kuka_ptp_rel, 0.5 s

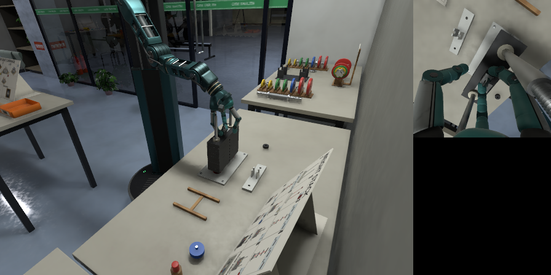R joints -54 33 56 16 -41 158, 406 489 186, 7 16 -98, -37 -91 -18, 40, tips 0 -38 152, 20 12 156, -20 11 156. Torso joints 809. Base. Camera 1219 563 636, -84 -16 -51, -16 99 -4

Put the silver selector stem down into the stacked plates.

PTP_REL {A1 0.01, A2 0.04, A3 -0.09, A4 0.02, A5 0.03, A6 -0.02}
GRIP(52.5)
SET_index({index_x 19.6, index_y 10.8, index_z 4.0})
SET_middle({middle_x -18.4, middle_y 10.7, middle_z 4.1})
